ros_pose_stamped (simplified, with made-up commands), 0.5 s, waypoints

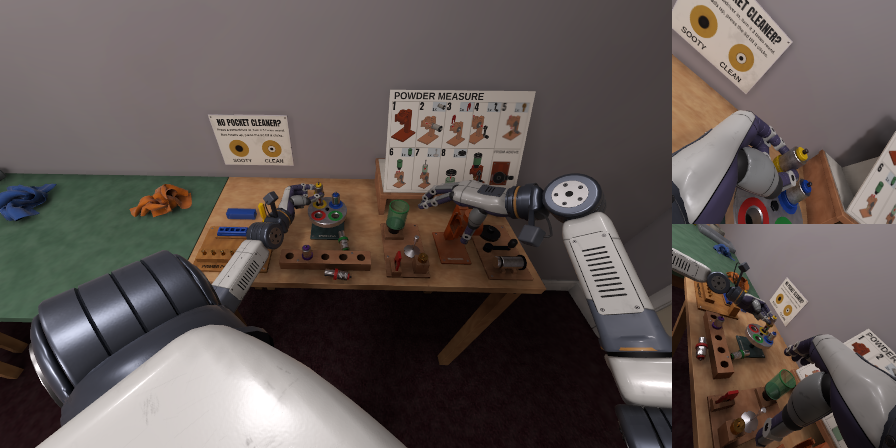R 578 149 1055, -1 34 -94, -1 94 34, 96, tips 15 -12 123, 21 106 124, 4 106 125, -13 107 122, -28 104 102. L 540 518 959, 93 -33 -12, -34 -94 0, 10, tips 15 -29 125, 16 -64 126, 7 -45 62, -10 -43 56, -22 -42 51. Base. Head 42 47. Camera 110 54 1484, 51 46 -73, 67 -74 0
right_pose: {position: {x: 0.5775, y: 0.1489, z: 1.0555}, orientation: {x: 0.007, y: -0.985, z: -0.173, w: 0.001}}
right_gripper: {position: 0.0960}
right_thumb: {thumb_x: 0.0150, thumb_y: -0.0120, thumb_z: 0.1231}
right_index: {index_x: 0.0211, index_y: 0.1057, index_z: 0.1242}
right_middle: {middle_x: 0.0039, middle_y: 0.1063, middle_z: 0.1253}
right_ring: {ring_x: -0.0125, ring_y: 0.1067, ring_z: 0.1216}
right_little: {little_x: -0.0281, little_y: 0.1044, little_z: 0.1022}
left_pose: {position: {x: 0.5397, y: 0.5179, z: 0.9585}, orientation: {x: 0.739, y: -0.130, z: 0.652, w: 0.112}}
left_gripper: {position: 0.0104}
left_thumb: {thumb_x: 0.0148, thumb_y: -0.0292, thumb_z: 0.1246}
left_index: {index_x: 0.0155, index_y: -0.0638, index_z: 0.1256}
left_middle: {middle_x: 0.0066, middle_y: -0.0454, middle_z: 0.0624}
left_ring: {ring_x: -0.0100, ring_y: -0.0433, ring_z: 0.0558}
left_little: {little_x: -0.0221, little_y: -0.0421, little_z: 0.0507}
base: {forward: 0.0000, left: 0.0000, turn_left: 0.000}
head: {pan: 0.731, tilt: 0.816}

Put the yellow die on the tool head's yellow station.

right_pose: {position: {x: 0.5772, y: 0.1485, z: 1.0557}, orientation: {x: 0.007, y: -0.985, z: -0.173, w: 0.001}}
left_pose: {position: {x: 0.5399, y: 0.5179, z: 0.9480}, orientation: {x: 0.742, y: -0.119, z: 0.648, w: 0.124}}
left_gripper: {position: 0.0000}
left_thumb: {thumb_x: 0.0182, thumb_y: -0.0512, thumb_z: 0.1176}
left_index: {index_x: 0.0188, index_y: -0.0431, index_z: 0.1179}
left_middle: {middle_x: 0.0066, middle_y: -0.0447, middle_z: 0.0632}
left_ring: {ring_x: -0.0101, ring_y: -0.0435, ring_z: 0.0557}
left_little: {little_x: -0.0217, little_y: -0.0421, little_z: 0.0506}
base: {forward: -0.0001, left: 0.0001, turn_left: 0.000}
head: {pan: 0.729, tilt: 0.816}
